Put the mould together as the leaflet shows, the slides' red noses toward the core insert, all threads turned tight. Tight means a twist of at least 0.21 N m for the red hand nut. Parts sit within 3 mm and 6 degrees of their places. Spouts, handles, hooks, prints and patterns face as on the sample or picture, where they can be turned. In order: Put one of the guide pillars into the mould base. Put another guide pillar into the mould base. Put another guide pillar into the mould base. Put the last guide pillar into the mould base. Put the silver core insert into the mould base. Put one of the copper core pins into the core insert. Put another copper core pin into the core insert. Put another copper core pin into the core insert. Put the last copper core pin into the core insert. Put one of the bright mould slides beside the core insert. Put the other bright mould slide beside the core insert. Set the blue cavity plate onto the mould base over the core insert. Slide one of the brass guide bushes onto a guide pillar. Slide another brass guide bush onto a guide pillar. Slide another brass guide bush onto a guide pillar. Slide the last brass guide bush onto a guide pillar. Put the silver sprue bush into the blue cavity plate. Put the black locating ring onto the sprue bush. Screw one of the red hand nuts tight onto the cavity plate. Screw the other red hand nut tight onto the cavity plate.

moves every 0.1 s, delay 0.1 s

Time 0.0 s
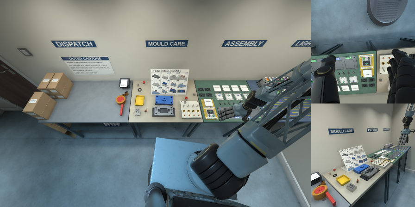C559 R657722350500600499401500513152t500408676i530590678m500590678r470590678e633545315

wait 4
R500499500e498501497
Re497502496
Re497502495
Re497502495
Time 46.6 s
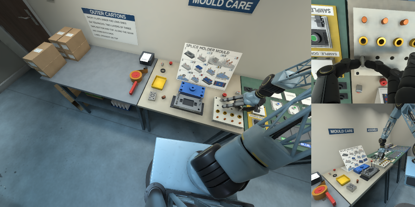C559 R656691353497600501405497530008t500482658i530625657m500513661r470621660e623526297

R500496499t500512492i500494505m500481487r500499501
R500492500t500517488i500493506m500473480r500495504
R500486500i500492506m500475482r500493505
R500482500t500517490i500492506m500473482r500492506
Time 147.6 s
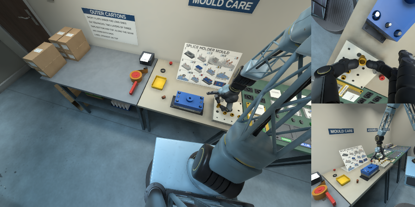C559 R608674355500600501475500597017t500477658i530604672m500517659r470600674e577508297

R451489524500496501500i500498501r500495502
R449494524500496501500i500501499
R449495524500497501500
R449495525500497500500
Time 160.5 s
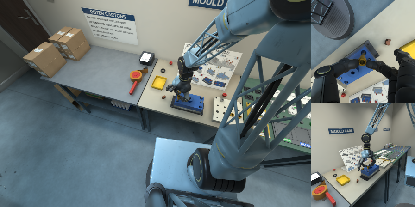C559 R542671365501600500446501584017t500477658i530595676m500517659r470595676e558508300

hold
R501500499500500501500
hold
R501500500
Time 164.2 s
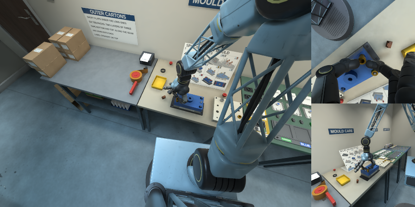C559 R542677366500600499446501584013t500480658i530621660m500516660r470625657e558511307

R500516500t500507497i500499501m500487494r500494505
R500518499t500510496i500495504m500482491r500493506
R500519500t500509497i500493505r500492506
R500519501t500505501i500492506m500494499r500492506
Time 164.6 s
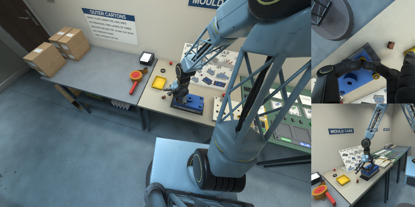C559 R542682366500600499446501584000t500487651i530616664m500505652r470618663e557513312

R500520500t500502503i500492506m500499502r500492506
R500519500t500500505i500492505m500502504r500492505
R500520500t500496507i500492505m500506507r500492505
Ri500499500m500507509r500493504
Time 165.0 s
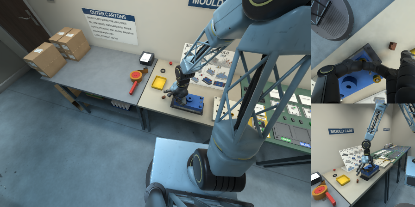C559 R542684366500600499446501584000t500488649i530607671m500506650r470609669e557514314

Rt500497508i500501499m500504508r500495503
Rt500500507i500501499m500500506
R499516501t500501505i500499501m500498505r500498501
R499504501t500497507i500503498m500504507r500504497
R500491501500500500500t500489508i500512491m500513509r500514490
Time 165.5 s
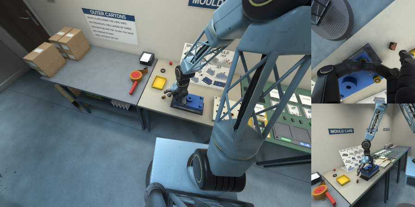C559 R542684366500600499446501584000t500488649i530606671m500506650r470603672e557513313

R500484500t500484508i500514490m500520508r500516489
R503479499500501500500t500485505i500515489m500518504r500514490
R515478496500504500500m500511502r500509494
R531479493500507500500i500504496r500507495
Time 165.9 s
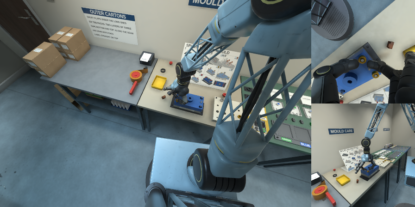C559 R543677365501600499447501585028t500474658i530622659m500525660r470619661e559510304

R550488489500511500500t500498500i500502498
R564499486500515500500i500503497
R570508485500517500500
R570511484500518500500i500504496
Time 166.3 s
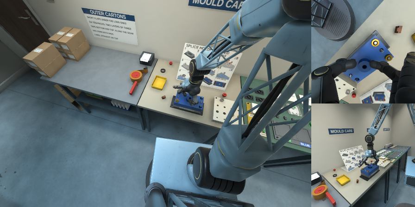C559 R564673360500600499463501593033t500470658i530622660m500527660r470624658e566507297

R569512484500518500500
R570512484500519499500
R570512484500519499500i500503497
R569512484500519499500
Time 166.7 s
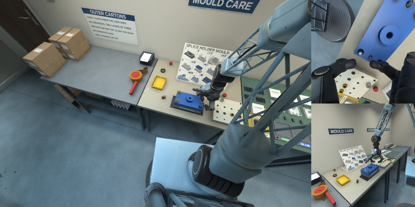C559 R593678354499600499489500599033t500470658i530622660m500527660r470623658e577509299

R569512484500518499500i500503497
R569512484500517499500
R568514485500516499500
R564516486500515499500i500503497
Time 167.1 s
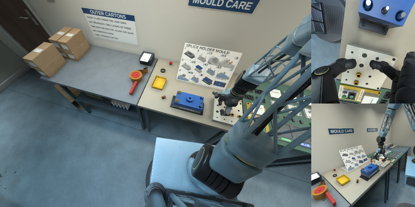C559 R621683347499600500514500599033t500470658i530621660m500527660r470623658e592514302

R551519488500512498500
R534520492500508498500
R517514497500504499500i500503497
hold
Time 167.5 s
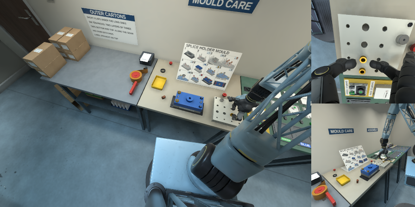C559 R640691343499600500530500596033t500470658i530620661m500527660r470623658e603519305

Ri500503497
Ri500503497
Ri500503497
Ri500503497
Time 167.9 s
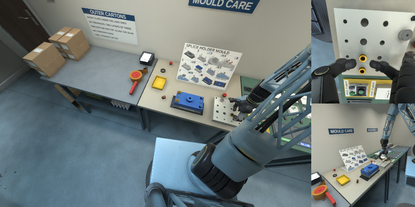C559 R641691343500600500530500595033t500470658i530618663m500527660r470623658e602519306

R499506500t500504500i500507494m500497500
R499515502500500499500t500505500i500508493m500495500
R500519502t500505500m500495500
R500515501t500504500m500495500
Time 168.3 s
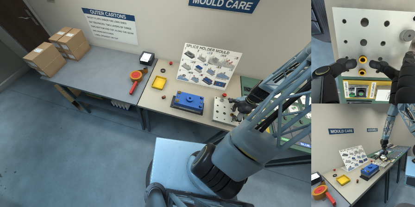C559 R641695343500600500530500595027t500474658i530621660m500524660r470623658e605522309

R500508500t500499500m500495500
Rt500497500m500496500
Rt500498500m500500501
Rt500504499i500501499m500493497r500499500
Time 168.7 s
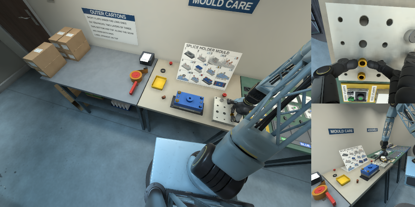C559 R641697344501600500530500595022t500474657i530622660m500519659r470623658e606523310

R499502499t500511496i500498502m500485492r500496503
R499499500t500515494i500494505m500479488r500492506
R499495500i500491507r500492506
R500491500t500515494i500490507m500479489r500492506
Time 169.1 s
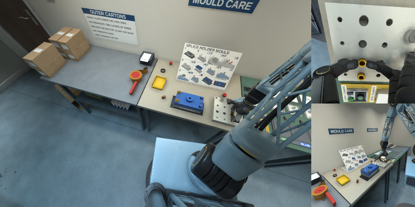C559 R641697344501600500530499595018t500476656i530619662m500517658r470617663e605522309

R500486499t500515493i500492506r500494504
R500480500t500515493i500492505m500478488r500498501
R494474503499497500500i500492505r500501499
R485469508499492500500i500496503
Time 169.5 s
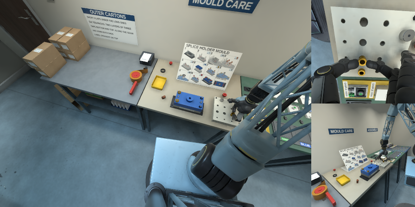C559 R640690344501600500530500596017t500477658i530608670m500517660r470604673e600518305

R474470514500486500500i500495502
R465474518500483500500
R460481520500481501500i500502499r500505497
R459485522499481501500
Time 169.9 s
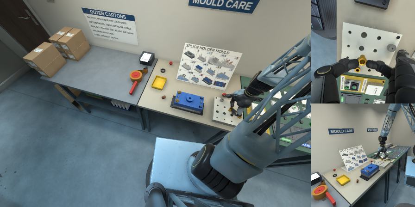C559 R629679350501600500510500600017t500477658i530599676m500517660r470603673e589512299

R460488521500481500500
R460489521500481500500
R460489520500481501500
R461489520500481501500
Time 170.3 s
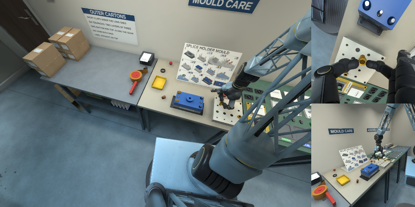C559 R612674358501600500482500598017t500477658i530606672m500517660r470608671e582510298

R459490521500481501500
R456491523500481500500
R459496522500483500500
R465503518500487501500
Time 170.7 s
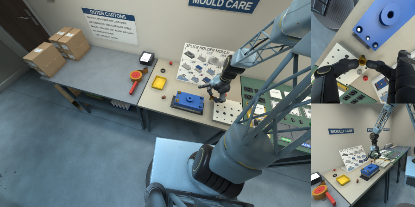C559 R595670367501600500455501589017t500477658i530606672m500517660r470608671e576509299

R477506511500491501500
R490504505
hold
hold
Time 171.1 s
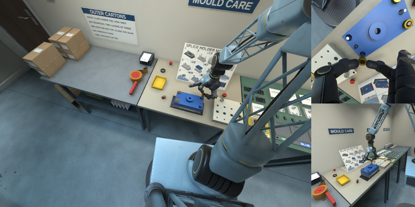C559 R587671371501600499446501584017t500477658i530606672m500517660r470608670e576510302

hold
R501506500
R502511500500500499500
R502512501
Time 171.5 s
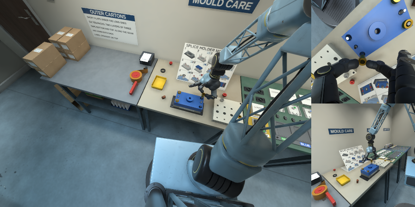C559 R587673371501600500446501584017t500477658i530606672m500517660r470608670e576511304

R501509501
R500508499
R500508499
R500508500
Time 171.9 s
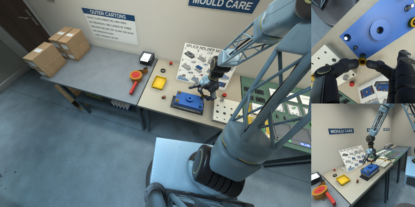C559 R587677371501600499446501584017t500477658i530606672m500517660r470608670e577513307

R500508500
hold
hold
hold
